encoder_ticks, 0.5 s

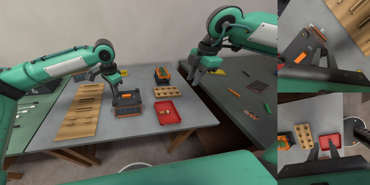R joints 130 63 -104 123 -63 99 -31, 429 -298 204, 0 0 -100, -100 0 0, 31. L joints 93 28 -78 110 97 -102 -151, 501 63 115, 0 0 -100, 81 58 1, 20. Torso joints 523. Base. Head -8 45. Camera 135 -13 457, 70 -10 -71, -14 -99 0
3527,2770,867,3442,1327,3180,1693,31,3109,2365,1160,3296,3150,890,325,20,523,0,0,2048,1954,2556

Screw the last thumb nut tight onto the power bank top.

3527,2770,867,3442,1327,3180,1693,31,3109,2365,1160,3295,3151,889,323,35,523,0,0,2048,1956,2556
